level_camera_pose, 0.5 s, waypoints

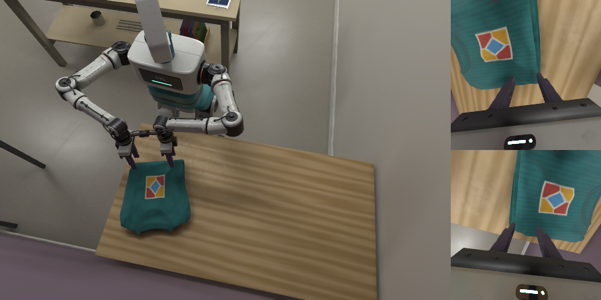R -447 1256 468, 1 97 -23, 6 -23 -97, 58. L -264 1256 479, 2 97 -24, -6 24 97, 59. Base. Camera 1384, 0 92 39, 100 0 0
R388814367501597477506477403058 L434814370502597476494524597059 B500500500

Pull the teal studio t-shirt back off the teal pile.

R388824369500599485506485401058 L433824372501599484494516599059
